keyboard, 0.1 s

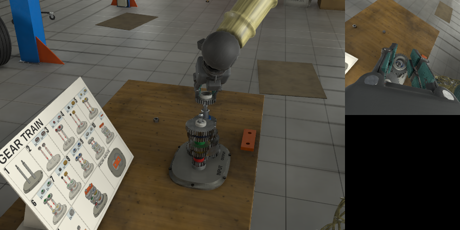R 99 440 977, -5 70 71, 100 0 7, 36. Base. Camera 688, 0 48 88, 100 -1 0

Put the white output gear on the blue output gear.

> d1 f8 w2 x12
